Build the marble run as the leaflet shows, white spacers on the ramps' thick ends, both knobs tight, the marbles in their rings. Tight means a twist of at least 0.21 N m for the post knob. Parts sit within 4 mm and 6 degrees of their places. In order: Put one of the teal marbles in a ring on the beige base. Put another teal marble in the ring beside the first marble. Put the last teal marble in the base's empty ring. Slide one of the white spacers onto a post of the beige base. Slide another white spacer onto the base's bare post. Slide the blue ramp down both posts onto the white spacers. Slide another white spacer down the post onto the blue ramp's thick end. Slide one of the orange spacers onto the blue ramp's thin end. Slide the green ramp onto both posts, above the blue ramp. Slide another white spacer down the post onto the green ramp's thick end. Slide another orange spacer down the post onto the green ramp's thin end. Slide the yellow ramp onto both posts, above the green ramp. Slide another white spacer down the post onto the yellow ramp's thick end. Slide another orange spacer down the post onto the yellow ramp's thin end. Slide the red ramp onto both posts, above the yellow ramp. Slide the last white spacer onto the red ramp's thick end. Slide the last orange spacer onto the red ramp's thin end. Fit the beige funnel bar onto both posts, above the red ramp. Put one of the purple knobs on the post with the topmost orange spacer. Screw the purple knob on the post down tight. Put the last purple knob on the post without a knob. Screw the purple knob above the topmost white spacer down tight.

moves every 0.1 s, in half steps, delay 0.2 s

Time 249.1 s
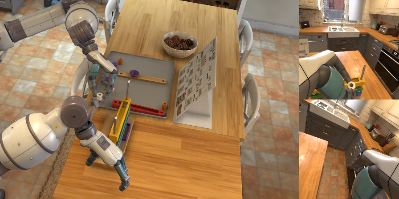C541 R495767456500600500585500447119t521486652i530630654m506630655e379772441 L482761546494582443400499510007t521463653i524425655m509444579e440749687

L566490469500484500500
L559498487499488498500
L537500498
L516500499
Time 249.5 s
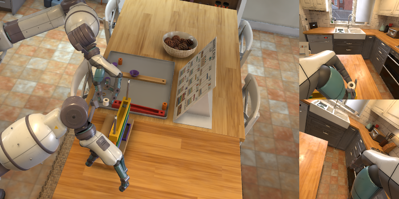C541 R495767456500600500585500447119t521486652i530630654m506630655e379772441 L492756535500582443400499498007t521462653i524425655m509444579e442745675

Lt502494499i501506498
Lt501496500i500504499m500500502
Lt501496499m500501504
Lm500501504
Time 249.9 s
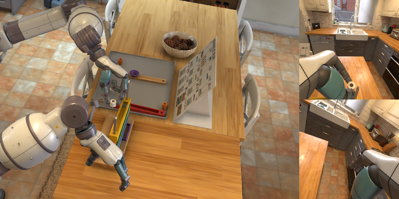C541 R495767456500600500585500447119t521486652i530630654m506630655e379772441 L495756535502582443400500497008t522463653i524425655m509444579e442745674

Lm500501503
hold
hold
L506504484499498498500
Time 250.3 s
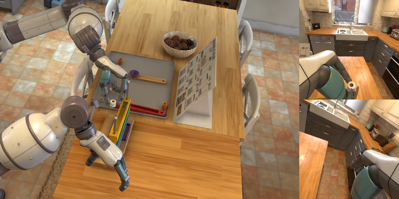C541 R495767456500600500585500447119t521486652i530630654m506630655e379772441 L495756535502582443400500497007t522463653i524425655m509446583e442745674

L513508467499498496500
L515514458499500496500m500500501e506500463
L515518465
L507520481499500498500
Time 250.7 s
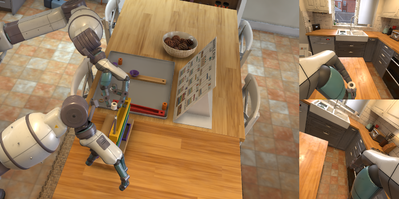C541 R495767456500600500585500447119t521486652i530630654m506630655e379772441 L497758530504582442400502496007t522463653i524425655m509446584e443746669

L503522495499500498500
L498520501
L498522501
L500526500
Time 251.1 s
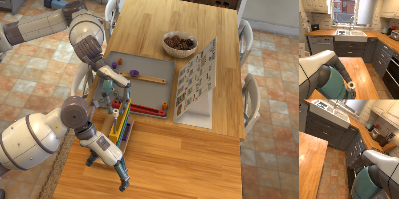C541 R495767456500600500585500447119t521486652i530630654m506630655e379772441 L498762527504582442400503496007t522463653i524425655m509446584e444748668

L502536499e504514507
L500550500e505516509
L498562501
L498570501
